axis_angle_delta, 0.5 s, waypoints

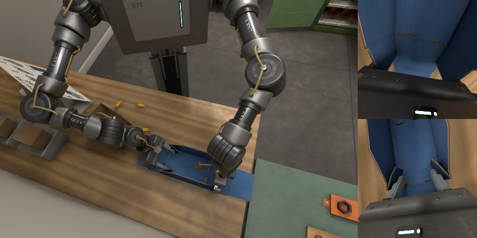R 526 -50 26, 24 52 -82, 91 -42 0, 68. L 622 149 15, 0 0 -100, -91 42 0, 110. Base. Camera 789 32 843, -48 -2 -88, 11 99 -8

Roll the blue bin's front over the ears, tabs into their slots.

right position: -3.0 -6.3 0.6; rotation: -0.05 0.21 -0.98 11.3; gripper: 0.4
left position: 0.0 0.1 -0.8; rotation: -0.04 0.29 0.96 0.6
base: 0.0 0.0 0.0
